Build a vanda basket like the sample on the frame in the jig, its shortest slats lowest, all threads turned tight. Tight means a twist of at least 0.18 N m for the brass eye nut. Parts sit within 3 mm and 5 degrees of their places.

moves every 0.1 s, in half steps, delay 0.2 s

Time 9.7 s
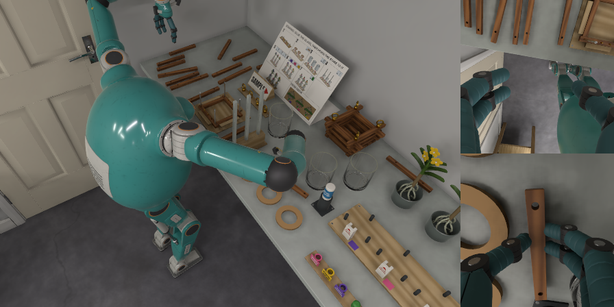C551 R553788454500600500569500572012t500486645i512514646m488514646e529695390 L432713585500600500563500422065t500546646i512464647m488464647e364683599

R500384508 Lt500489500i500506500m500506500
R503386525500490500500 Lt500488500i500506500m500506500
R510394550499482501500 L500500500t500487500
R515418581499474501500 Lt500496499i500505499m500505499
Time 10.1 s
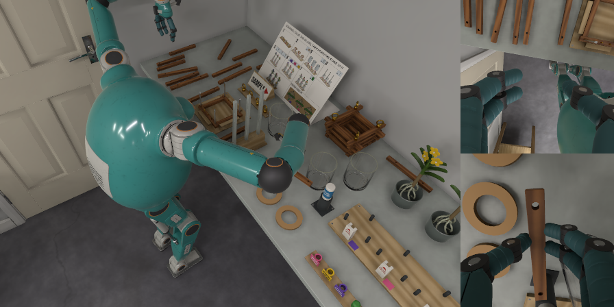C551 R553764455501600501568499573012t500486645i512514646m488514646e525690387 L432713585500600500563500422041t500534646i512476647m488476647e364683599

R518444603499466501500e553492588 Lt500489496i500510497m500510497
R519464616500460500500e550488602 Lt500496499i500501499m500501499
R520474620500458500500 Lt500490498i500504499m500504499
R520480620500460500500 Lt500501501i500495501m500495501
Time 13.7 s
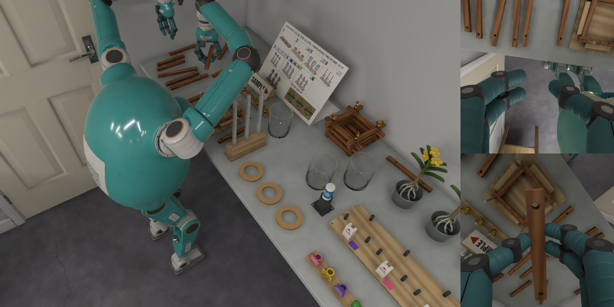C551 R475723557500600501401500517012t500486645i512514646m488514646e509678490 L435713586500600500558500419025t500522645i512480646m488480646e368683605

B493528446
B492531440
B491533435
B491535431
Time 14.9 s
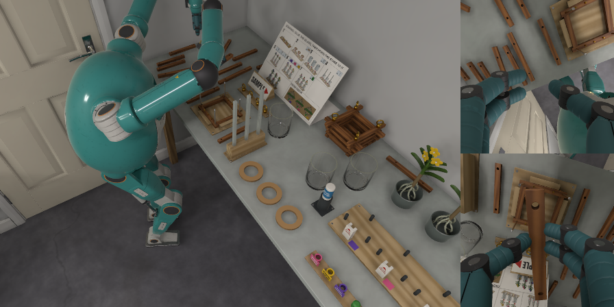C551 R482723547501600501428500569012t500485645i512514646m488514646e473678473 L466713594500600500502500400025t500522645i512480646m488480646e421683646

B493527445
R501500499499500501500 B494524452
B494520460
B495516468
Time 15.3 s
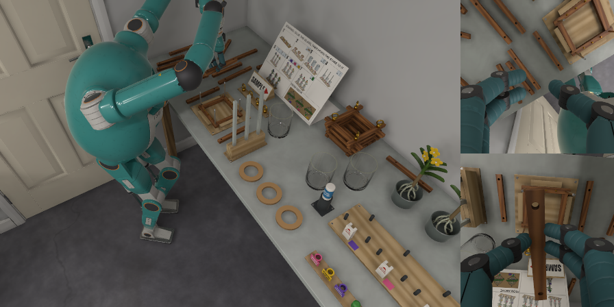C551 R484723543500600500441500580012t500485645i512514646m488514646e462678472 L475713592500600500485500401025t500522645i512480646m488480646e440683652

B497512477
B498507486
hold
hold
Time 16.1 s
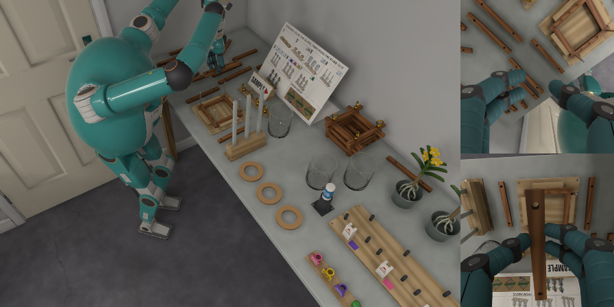C551 R484723541500600500447500585012t500485645i512514646m488514646e457678472 L479713591500600500478500402025t500522645i512480646m488480646e448683653

R500524503
R501546501
R501568501
R501590501
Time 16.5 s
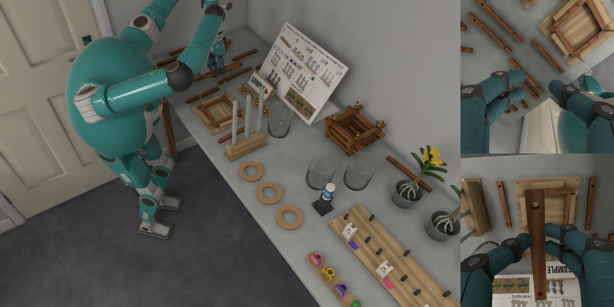C551 R484729542500600500447500585012t500485645i512514646m488514646e458681472 L479713591500600500478500402025t500522645i512480646m488480646e448683653

R500600500e514546492
R500594500e511542494
R500578500e510538496
R500556500
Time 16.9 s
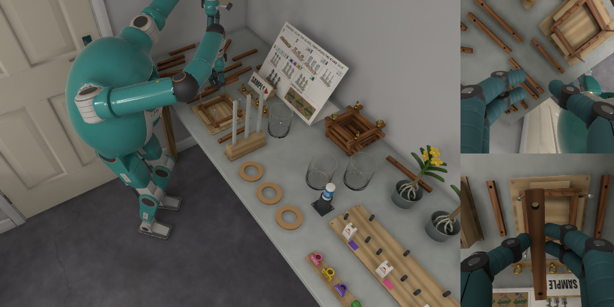C551 R484748542500600500447500585012t500485645i512514646m488514646e461691471 L479713591500600500478500402025t500522645i512480646m488480646e448683653

R501532499
R500512500
hold
hold
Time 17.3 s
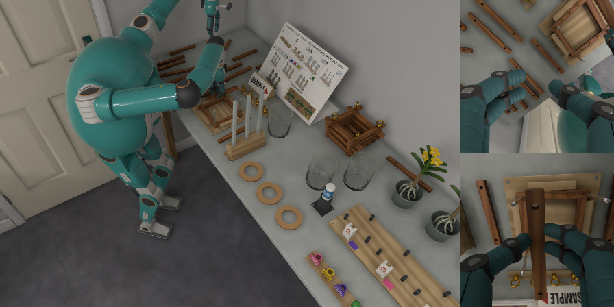C551 R484757542500600500447500585012t500485645i512514646m488514646e462695470 L479713591500600500478500402025t500522645i512480646m488480646e449683653

R500500500
R501502499
R506504494
R509506489500502500500
R513510485
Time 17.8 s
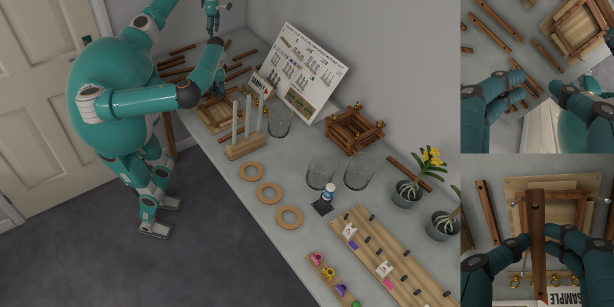C551 R484757542500600500447500585012t500485645i512514646m488514646e462696470 L479713591500600500478500402025t500522645i512480646m488480646e449683653

R517514483
R517514483
R517512483
R514512486
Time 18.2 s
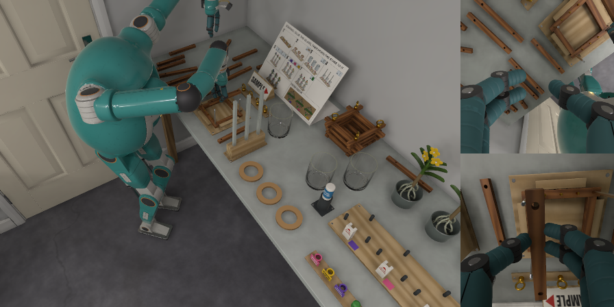C551 R488760538500600500447500585012t500485645i512514646m488514646e462698467 L479713591500600500478500402025t500522645i512480646m488480646e449683653

R510512490
R504508496
R501504499
R500506500
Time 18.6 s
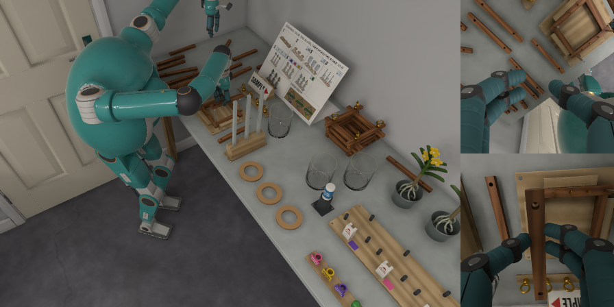C551 R490762536500600500448500585012t500485645i512514646m488514646e463699466 L479713591500600500478500402025t500522645i512480646m488480646e449683653

R500510500
R499514501
R497514500t500523489m500478489
R499514499
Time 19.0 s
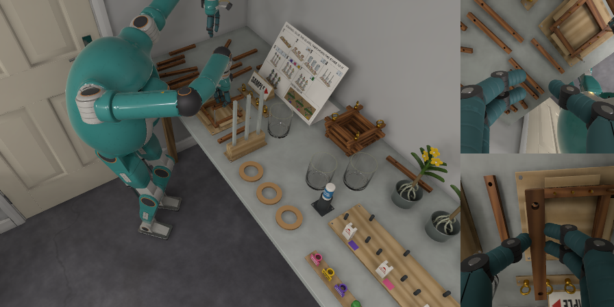C551 R490764536500600500447500585012t500485645i512514646m488514646e463700466 L479713591500600500478500402025t500522645i512480646m488480646e449683653

R501512499
hold
R500504500
hold
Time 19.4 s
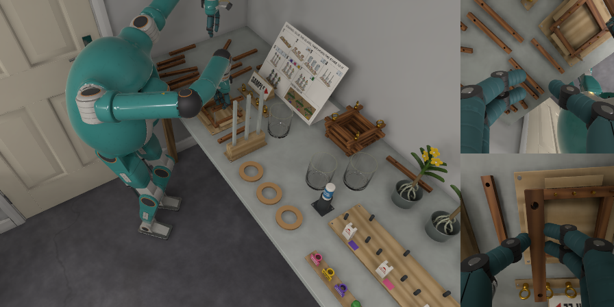C551 R490766536500600500447500585012t500485645i512514646m488514646e463702466 L479713591500600500478500402025t500522645i512480646m488480646e448683653

hold
hold
R500496500
R501498499
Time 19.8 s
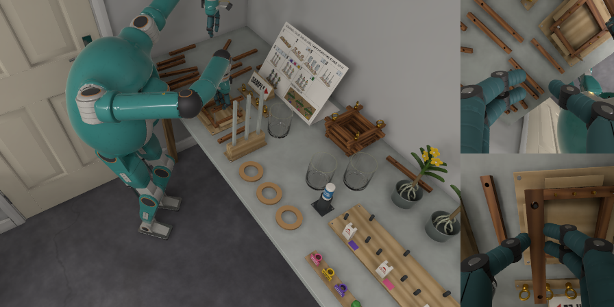C551 R490767536500600500447500585012t500485645i512514646m488514646e463702466 L479713591500600500478500402025t500522645i512480646m488480646e449683653

R500500497
R503502497
R503500500
R503500503
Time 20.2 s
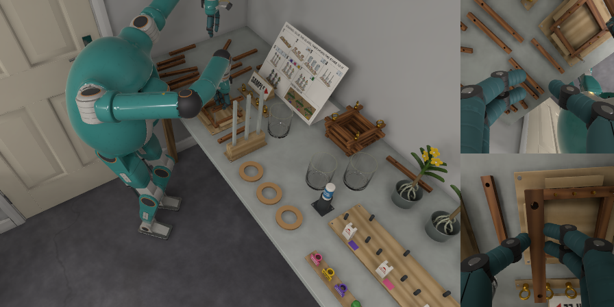C551 R490767536500600500447500585012t500485645i512514646m488514646e463702466 L479713591500600500478500402025t500522645i512480646m488480646e449683653

R500500503
R497502503
R496502499
hold
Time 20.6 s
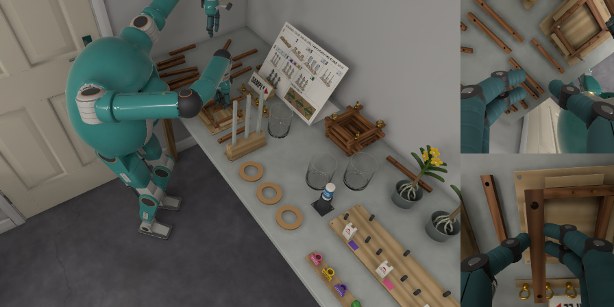C551 R490767536500600500447500585012t500485645i512514646m488514646e463702466 L479713591500600500478500402025t500522645i512480646m488480646e449683653

R501500496
R501502499
R501502501
hold
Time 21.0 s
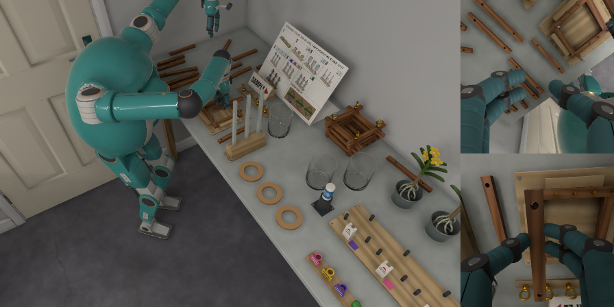C551 R490767536500600500447500585012t500485645i512514646m488514646e463702466 L479713591500600500478500402025t500522645i512480646m488480646e449683653

hold
hold
R500514500
R500530500e500510503
R500550500e501520504
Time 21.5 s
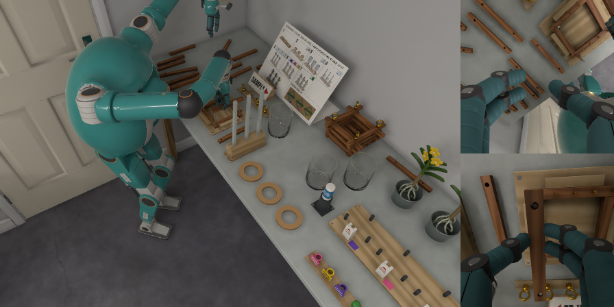C551 R490767536500600500447500585012t500485645i512514646m488514646e463703466 L479713591500600500478500402025t500522645i512480646m488480646e448683653

R500562500
R499570499
R500558500
R500540500
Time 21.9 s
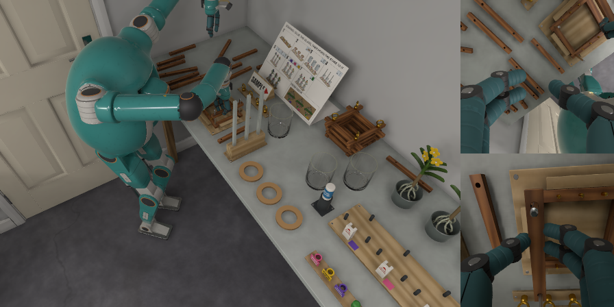C551 R490779536500600500447500585012t500485645i512514646m488514646e463709467 L479713591500600500478500402025t500522645i512480646m488480646e448683653

R500526500
R500512500
hold
hold
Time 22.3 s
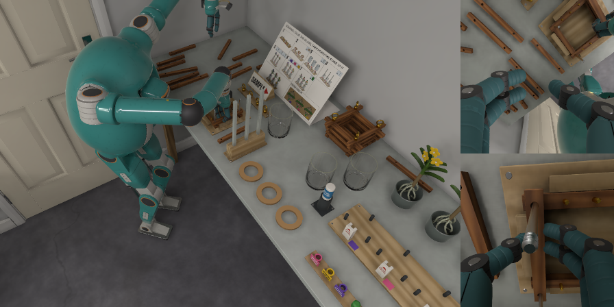C551 R490787536500600500447500585012t500485645i512514646m488514646e463713467 L479713591500600500478500402025t500522645i512480646m488480646e448683653

Rt500513495i500489496m500489496 L506508509500498500500
Rt500499500i500499500m500499500 L513516521500494500500
Rt500499500i500501500m500501500 L522532543500488500500
Rt500498500i500503500m500503500 L532546561500482500500
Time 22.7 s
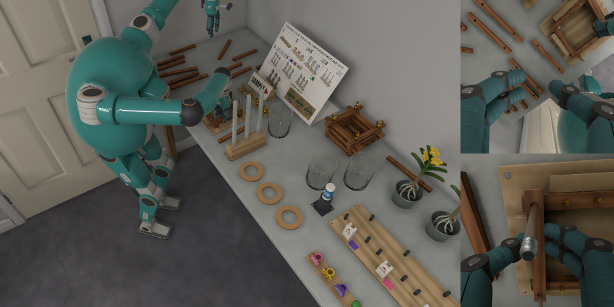C551 R490787536500600500447500585013t500484645i512514646m488514646e463713467 L480714592500600500479500402025t500522645i512480646m488480646e447684654

Rt500497500i500504500m500504500 L539558574500478500500
R500500500t500496500i500505500m500505500 L545566582501476499500
R500490500 L547568588501474499500
R500474500 L547568588501474499500
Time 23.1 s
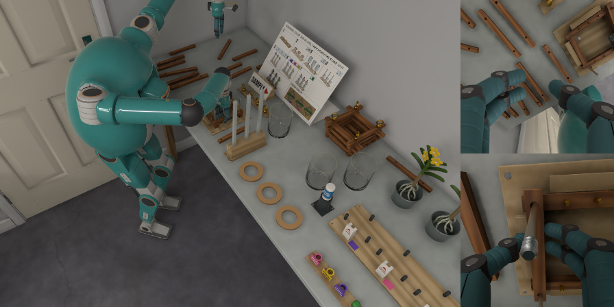C551 R490787536500600500448500585020t500481646i512517647m488517646e463713467 L487725606500600500493500400025t500522645i512480646m488480646e438686659

R500448500 L547568588501474499500
R500426500i500501500e499452496 L547568585501474499500
R499406496 L549568587501474499500
R494398486 L547568585501474499500
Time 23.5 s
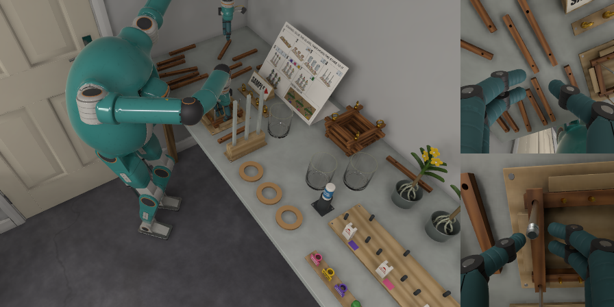C551 R490779536500600500448500585025t500478646i512520647m488520646e463707466 L498740625500600500513500401025t500522645i512480646m488480646e434688662

R483408460 L547568585501474499500
R475428432 L547568585501474499500
R467450409e472466409 L547568585500476500500
R463468399e464474401 L546568584501474499500
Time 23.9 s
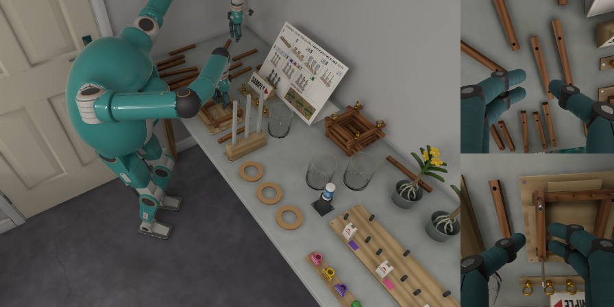C551 R487759530500600500447500585025t500478646i512521647m488520646e461696457 L509754643500600500532500405025t500522645i512480646m488480646e438692661

R460480396e457486399 L546572581501474499500
R458486395e450492401 L545574577501476499500e552536482
R460488394e443492405 L538574564501480499500
R460488394 L529570547501486499500
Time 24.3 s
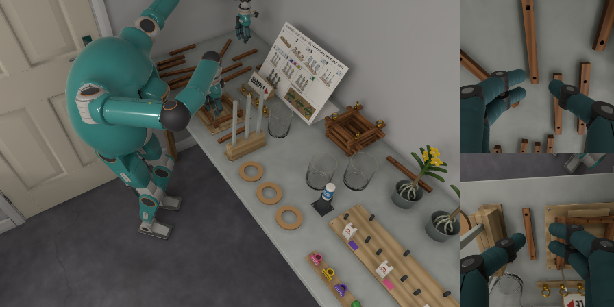C551 R479752508501600500447500585025t500478646i512521647m488520646e451692435 L519770662499600499549500413025t500522645i512480646m488480646e448699658

R460488394 L517556526501492499500
R458486395 L507534507
R458486395500500503500 L503516500
R460488396e406492433 L501506499
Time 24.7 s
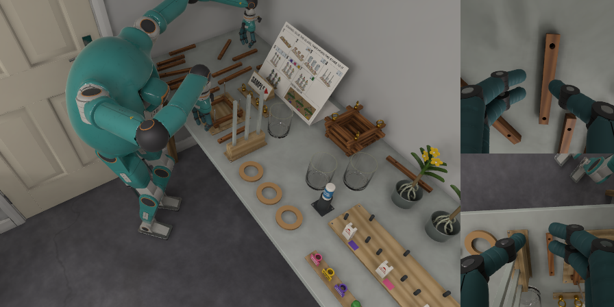C551 R471749485501600500447500585025t500478646i512521647m488520646e435691415 L524783671500600500557500418025t500522645i512480646m488480646e454706656

R464490406e410492446
R471490422e422494461
R479492448
R488496467 L500500500
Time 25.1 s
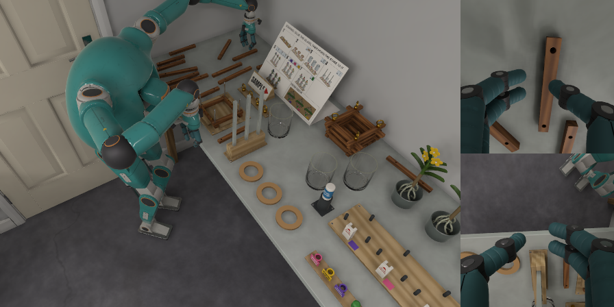C551 R462747464500600500447500585025t500478646i512521647m488520646e415690402 L524784670500600500557500418025t500522645i512480646m488480646e454706656

R494500486
hold
hold
hold
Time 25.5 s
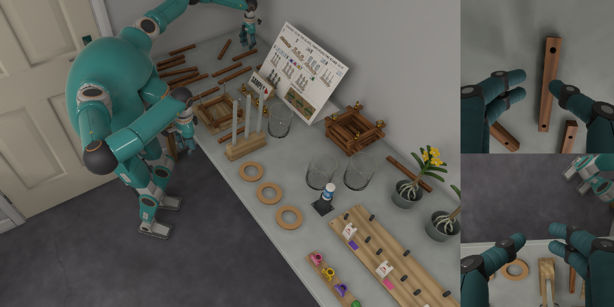C551 R460746457500600500447500585025t500478646i512521647m488520646e410690401 L524785670500600500557500418025t500522645i512480646m488480646e454706656

L499502493
L497506483
L495514475500502500500
L495522472
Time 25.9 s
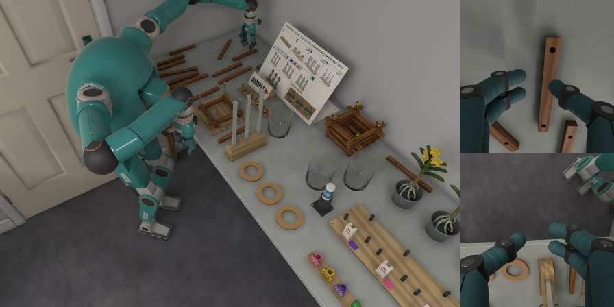C551 R460746457500600500447500585025t500478646i512521647m488520646e411690401 L524785669500600500557500418025t500522645i512480646m488480646e454706656

L496526482
L499528493
L499524499
L500516500
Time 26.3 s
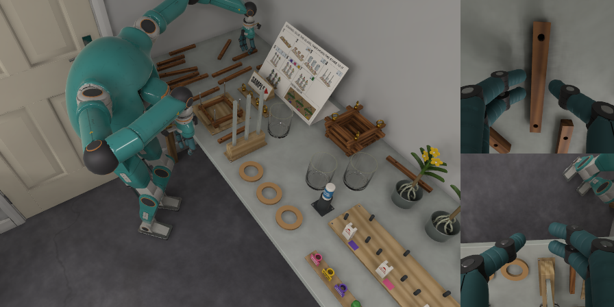C551 R460746457500600500447500585025t500478646i512521647m488520646e411690401 L523789665500600500557500417025t500522645i512480646m488480646e453707656

L500506500
hold
hold
Lt500501501
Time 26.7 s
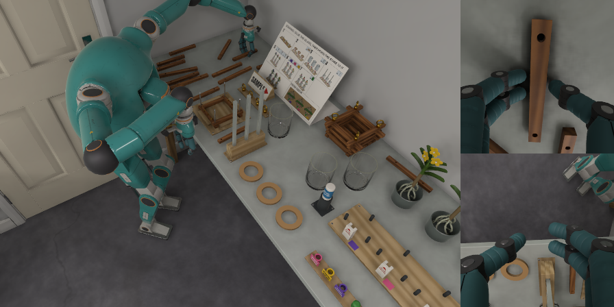C551 R460746457500600500447500585025t500478646i512521647m488520646e411690401 L523792665500600500556500417025t500522645i512480646m488480646e454708656

Lt500497501i500503501m500503501
Lt500496500i500504500m500504500
L500502500t500495500i500505500m500505500
Lt500495500i500505500m500505500
Lt500495500i500505500m500505500
Lt500499500i500505500m500505500
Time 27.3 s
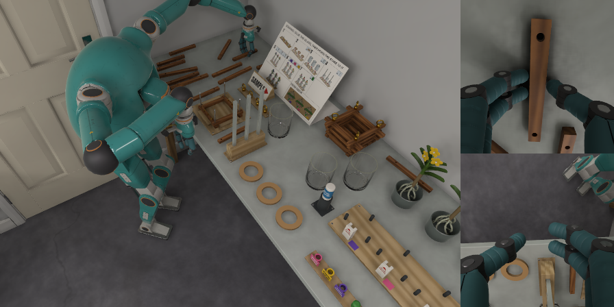C551 R460746457500600500447500585025t500478646i512521647m488520646e411690401 L523792665500600500556500417018t500518645i512483646m488483646e454708656

Lt500494497i500504498m500504498
Lt500483493i500511495m500511495
Lt500474487i500518492m500518492
Lt500473486i500519491m500519491
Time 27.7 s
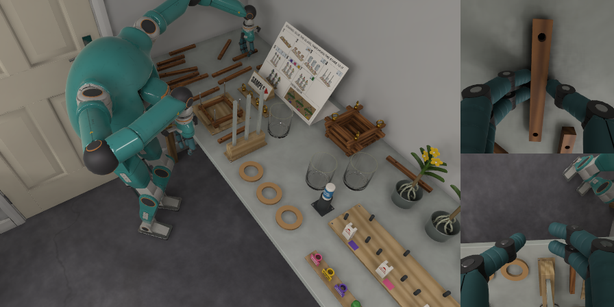C551 R460746457500600500447500585025t500478646i512521647m488520646e411690401 L523792665500600500556500417013t500517645i512486646m488486646e454708656

Li500520491m500520491
hold
L500502500
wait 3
L500500500
L500490500
L500476500
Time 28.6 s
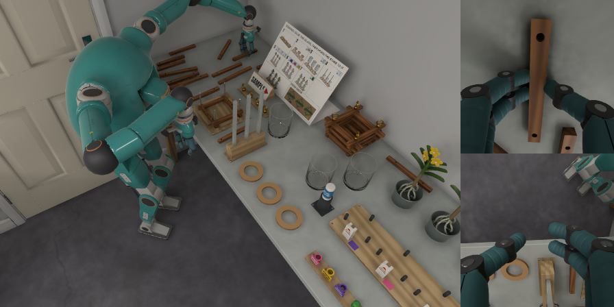C551 R460746457500600500447500585025t500478646i512521647m488520646e411690401 L523792665500600500556500417012t500515645i512486646m488486646e454708656

L500464500
L499460496
L496464476
L490470456
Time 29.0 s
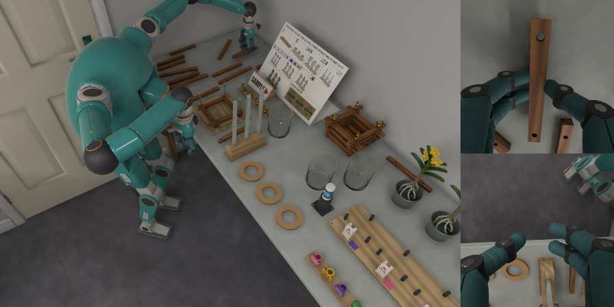C551 R460746458500600500447500585025t500478646i512521647m488520646e411690401 L523786664500600500556500417012t500515645i512486646m488486646e452705657

L484470429
L475468406499502501500
L471468394
L471468391
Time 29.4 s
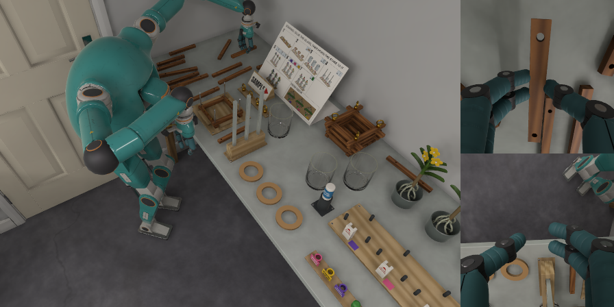C551 R460746458500600500447500585025t500478646i512521647m488520646e411690401 L519779650500600500556500417012t500515645i512486646m488486646e448700658

L473468389
L471468388
L471468388500502500500e513486490
L471466388
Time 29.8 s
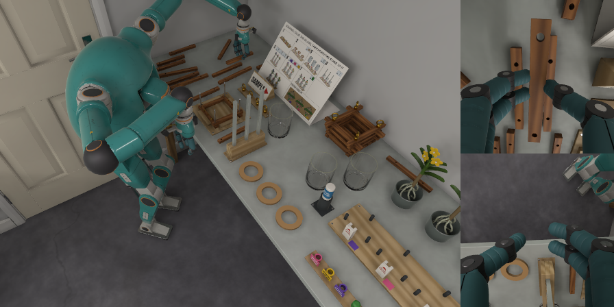C551 R460746458500600500447500585025t500478646i512521647m488520646e411690401 L512772626500600500555500417012t500515645i512486646m488486646e447697658

L471466388
L471470388
L471468388497502500500
L471466388
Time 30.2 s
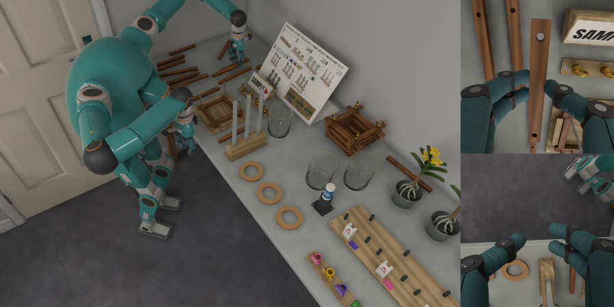C551 R460746457500600500447500585025t500478646i512521647m488520646e411690401 L505765602500600501555501416012t500515645i512486646m488486646e454696654

L470466387
L470468387e560494444
R501500499 L470472387499502501500e561490434
L470476389
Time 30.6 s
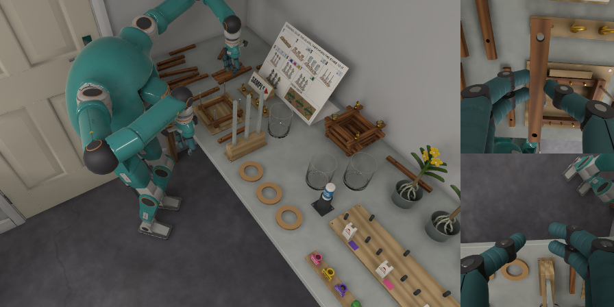C551 R460746458500600500447500585025t500478646i512521647m488520646e411690401 L498757578501600500554500416012t500515645i512486646m488486646e465695644

L472492401
L477508419
L486520452
L494524480
